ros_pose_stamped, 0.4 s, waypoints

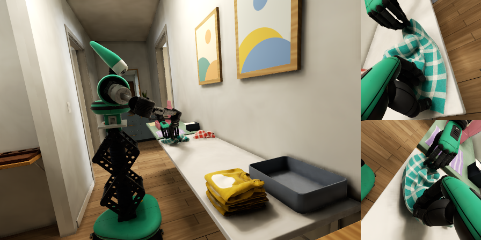R 388 -120 67, 0 -1 -100, -1 100 -1, 0, tips 15 41 125, 21 52 126, 5 49 126, -13 47 121, -28 49 109. L 368 90 30, 1 -3 -100, -26 96 -3, 34, tips 15 -23 125, 22 -72 126, 3 -71 126, -13 -72 122, -28 -73 110. Base. Camera 97 -1393 408, 27 95 -16, 95 -29 -9
right_pose: {position: {x: 0.3875, y: -0.1197, z: 0.0673}, orientation: {x: -0.005, y: 1.000, z: -0.004, w: 0.002}}
right_gripper: {position: 0.0000}
right_thumb: {thumb_x: 0.0154, thumb_y: 0.0407, thumb_z: 0.1250}
right_index: {index_x: 0.0212, index_y: 0.0518, index_z: 0.1257}
right_middle: {middle_x: 0.0049, middle_y: 0.0494, middle_z: 0.1255}
right_ring: {ring_x: -0.0125, ring_y: 0.0468, ring_z: 0.1214}
right_little: {little_x: -0.0277, little_y: 0.0488, little_z: 0.1091}
left_pose: {position: {x: 0.3683, y: 0.0901, z: 0.0297}, orientation: {x: -0.132, y: 0.991, z: -0.014, w: 0.005}}
left_gripper: {position: 0.0335}
left_thumb: {thumb_x: 0.0149, thumb_y: -0.0228, thumb_z: 0.1245}
left_index: {index_x: 0.0216, index_y: -0.0716, index_z: 0.1258}
left_middle: {middle_x: 0.0029, middle_y: -0.0710, middle_z: 0.1257}
left_ring: {ring_x: -0.0125, ring_y: -0.0719, ring_z: 0.1215}
left_little: {little_x: -0.0282, little_y: -0.0729, little_z: 0.1095}
base: {forward: 0.0000, left: 0.0000, turn_left: 0.000}

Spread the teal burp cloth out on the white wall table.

right_pose: {position: {x: 0.3876, y: -0.1197, z: 0.0672}, orientation: {x: -0.005, y: 1.000, z: -0.004, w: 0.002}}
right_thumb: {thumb_x: 0.0201, thumb_y: 0.0810, thumb_z: 0.1023}
right_index: {index_x: 0.0191, index_y: 0.0300, index_z: 0.1146}
right_middle: {middle_x: 0.0049, middle_y: 0.0383, middle_z: 0.1193}
right_ring: {ring_x: -0.0125, ring_y: 0.0476, ring_z: 0.1214}
right_little: {little_x: -0.0276, little_y: 0.0488, little_z: 0.1091}
left_pose: {position: {x: 0.3674, y: 0.0900, z: 0.0385}, orientation: {x: -0.132, y: 0.991, z: -0.021, w: 0.004}}
left_gripper: {position: 0.0379}
left_thumb: {thumb_x: 0.0147, thumb_y: -0.0202, thumb_z: 0.1245}
left_index: {index_x: 0.0210, index_y: -0.0734, index_z: 0.1257}
left_middle: {middle_x: 0.0040, middle_y: -0.0729, middle_z: 0.1252}
left_ring: {ring_x: -0.0122, ring_y: -0.0738, ring_z: 0.1214}
left_little: {little_x: -0.0276, little_y: -0.0761, little_z: 0.1089}
